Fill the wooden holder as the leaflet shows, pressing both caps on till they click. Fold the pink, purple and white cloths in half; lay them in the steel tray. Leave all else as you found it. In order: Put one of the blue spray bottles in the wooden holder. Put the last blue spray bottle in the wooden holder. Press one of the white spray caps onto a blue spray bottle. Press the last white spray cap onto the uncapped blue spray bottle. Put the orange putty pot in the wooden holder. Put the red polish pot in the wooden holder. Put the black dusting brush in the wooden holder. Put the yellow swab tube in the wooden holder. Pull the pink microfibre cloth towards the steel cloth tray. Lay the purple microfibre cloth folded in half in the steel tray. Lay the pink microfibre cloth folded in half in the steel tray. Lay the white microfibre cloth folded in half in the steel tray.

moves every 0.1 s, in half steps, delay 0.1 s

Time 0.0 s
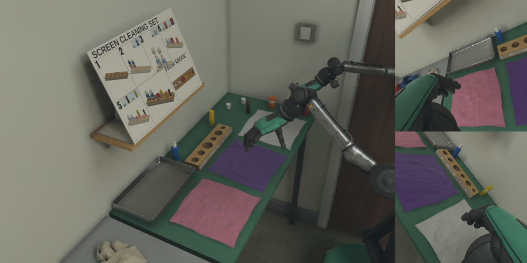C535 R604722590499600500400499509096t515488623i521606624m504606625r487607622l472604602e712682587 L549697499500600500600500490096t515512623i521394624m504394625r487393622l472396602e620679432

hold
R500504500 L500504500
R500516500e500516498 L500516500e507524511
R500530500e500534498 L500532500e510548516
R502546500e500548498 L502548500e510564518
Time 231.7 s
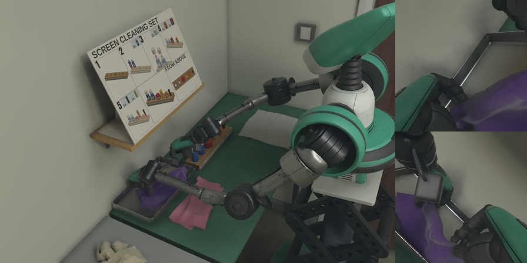C535 R472736527486599504405486529000t514538626i524552626m505553626r490542556l478542551e570688571 L439757514494599508553510416043t515482624i524424625m506423626r490459566l479461559e526712450

R498504484 L502506483
R495506489 L502506481t500503500
R490506494 L502506481
R485508497 L504506481t499504500
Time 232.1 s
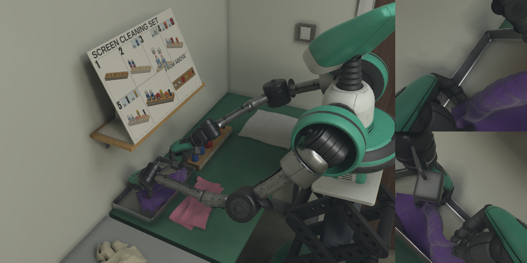C535 R471737524487599504405486529000t514538626i524552626m505553626r490542556l478542551e570688568 L439757510494599508553510416043t516482624i524424625m506423626r490459566l479461559e527712447

R480510503 L503506479
R477512507 L503506477
R480512509 L501506477t499503500
R481512508 L501506477
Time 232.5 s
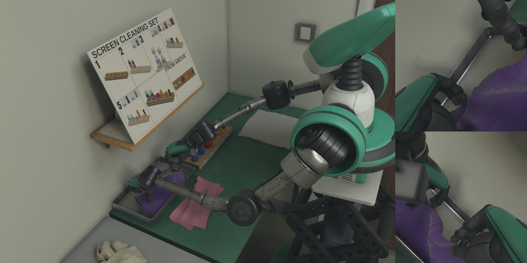C535 R468739525487599504405486529000t514538626i524552626m505553626r490542556l478542551e569688565 L439757507494599508553510416044t516483624i524424625m506423626r490459566l479461559e527713445

R483512508 L501506479
R485512508 L502506481t498503501
R488512509 L503506485
R489510507 L503506487
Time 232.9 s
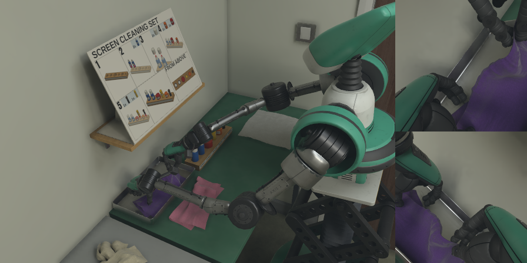C535 R464742527487599504405486529000t514538626i524552626m505553626r490542556l478542551e568688562 L439757503494599508553510416045t515483624i524424625m506423626r490459566l479461559e528713442

R489508505 L504506489
R491506504 L502506491
Lt500503500
hold
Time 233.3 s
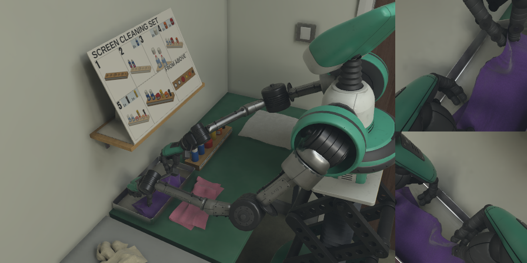C535 R463743528487599504405486529000t514538626i524552626m505553626r490542556l478542551e567688560 L440757502494599508553510416045t514483624i524424625m506423626r490459566l479461559e529714441

hold
R502494500e495490505 L501506498
R503490497500500498500e497488507
R505484497 Lt501502501
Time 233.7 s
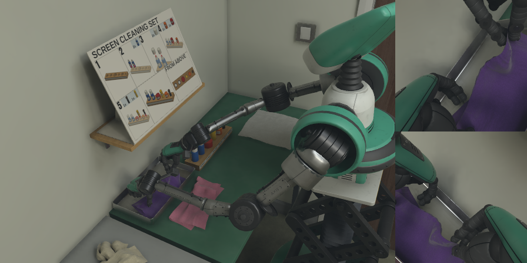C535 R463742528487599504405486529000t514538626i524552626m505553626r490542556l478542551e567687561 L440757501494599508553510416045t514483624i524424625m506423626r490459566l479461559e529714441

R507482496500502498500
R509480496500504498500
R511480495499504496500
R513484493
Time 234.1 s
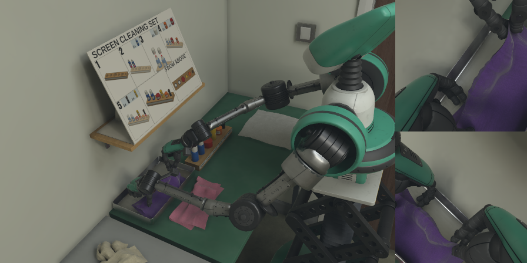C535 R465739527488599504406488531000t514538626i524552626m505553626r490542556l478542551e567686563 L440757501494599508553510416044t515483625i524424625m506423626r490459566l479461559e529713441

R516486490499502496500e496486509 Lt501503500
R520490487e497482513
R523494484e499488515
R526498481
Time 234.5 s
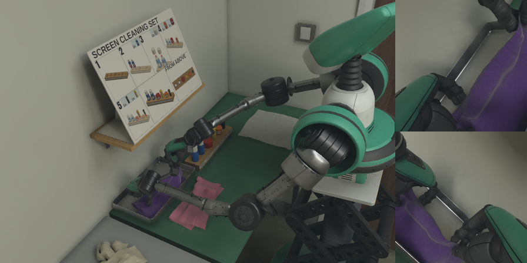C535 R469737524490599503406489532000t514538626i524552626m505553626r490542556l478542551e567683565 L440757501494599508553510416045t515483625i524424625m506423626r490459566l479461559e529713441

R528500481 Lt501502500
R523506484
R516514490
R507520494 Lt501502500
